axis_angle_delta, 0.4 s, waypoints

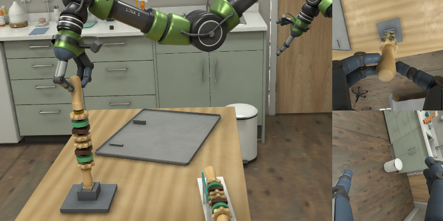R 496 -230 240, 83 -12 -54, 38 -58 72, 126, tips 0 -75 146, 12 74 147, -12 74 147. L 318 852 323, 3 -3 -100, -44 90 -5, 21, tips 0 19 128, 12 -19 130, -12 -19 130. Base. Camera -695 1393 675, 72 -59 -35, -65 -76 -6

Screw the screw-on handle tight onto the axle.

right position: 0.0 0.0 0.0; rotation: 0.96 -0.24 0.15 0.1; thumb: 0.0 0.0 0.0; index: 0.0 0.0 0.0; middle: 0.0 0.0 0.0
left position: -0.1 0.1 0.1; rotation: 0.06 -0.02 -1.00 8.4; gripper: 2.6; thumb: 0.0 0.3 0.0; index: 0.0 -0.3 0.0; middle: 0.0 -0.3 0.0
base: 0.0 0.0 0.0
